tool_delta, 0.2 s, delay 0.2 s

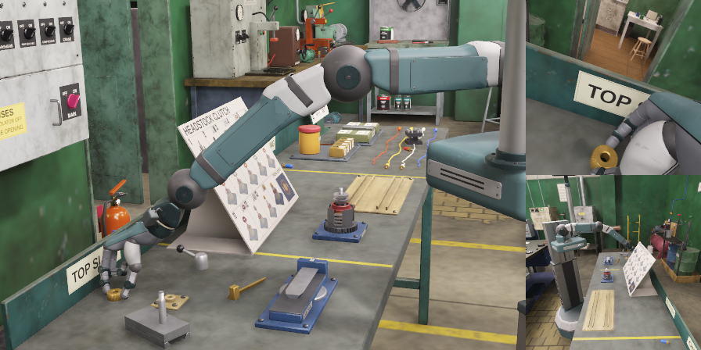R -290 532 1225, -19 93 -32, -86 0 51, 16, tips 15 24 124, 16 66 125, 6 44 69. Base. Camera 543, -1 25 97, 100 2 0

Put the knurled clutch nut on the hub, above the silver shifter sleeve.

R507496472500500500485t500505499i500495498m500500498 B500500500
